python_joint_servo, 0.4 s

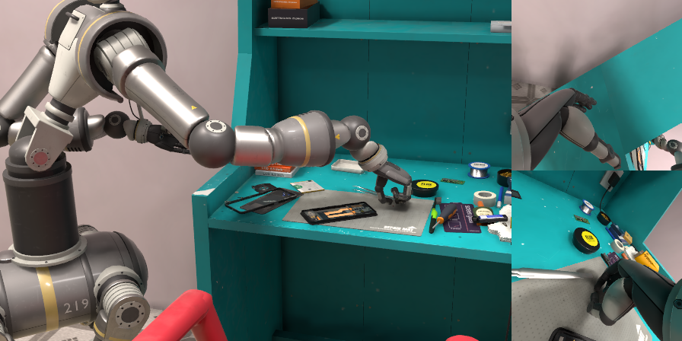R joints 56 65 -21 81 52 -54 25, 702 -535 756, 0 1 -100, 94 -33 0, 0, tips 15 30 91, 16 48 92, 5 36 62, -8 33 55, -18 33 50. L joints -17 4 -29 144 18 -23 73, 411 -43 828, 37 -93 4, -85 -32 43, 81, tips 13 10 103, 18 -89 104, 3 -89 105, -11 -90 102, -24 -88 86. Torso joints 113. Camera -230 -1834 1407, 39 86 -34, 90 -43 -3
right.servo_j([0.981, 1.136, -0.368, 1.420, 0.914, -0.945, 0.442])
right.gripper.move(0.000)
right.move_thumb(0.015, 0.030, 0.091)
right.move_index(0.016, 0.048, 0.092)
right.move_middle(0.005, 0.036, 0.062)
right.move_ring(-0.008, 0.033, 0.055)
right.move_little(-0.018, 0.033, 0.050)
left.servo_j([-0.292, 0.066, -0.511, 2.509, 0.316, -0.397, 1.268])
left.gripper.move(0.081)
left.move_thumb(0.013, 0.010, 0.103)
left.move_index(0.018, -0.089, 0.104)
left.move_middle(0.003, -0.089, 0.105)
left.move_ring(-0.011, -0.090, 0.102)
left.move_little(-0.024, -0.088, 0.086)
torso.move(0.113)

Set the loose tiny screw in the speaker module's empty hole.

right.servo_j([0.984, 1.123, -0.372, 1.405, 0.908, -0.935, 0.434])
right.move_middle(0.005, 0.036, 0.063)
